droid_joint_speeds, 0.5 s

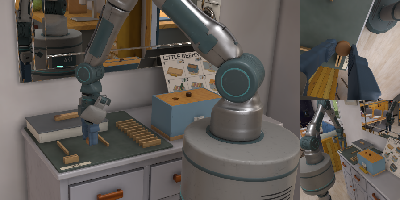R joints -36 43 112 3 28 -58, 424 297 82, -5 -1 -100, -100 -2 6, 33. Torso joints 306. Base. Camera -911 869 748, 81 -48 -33, -50 -86 3

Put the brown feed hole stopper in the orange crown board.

[0.26, -0.38, 0.16, -0.04, 0.22, -0.22, 0.74, 0.000, 0.000, 0.000, 0.000]
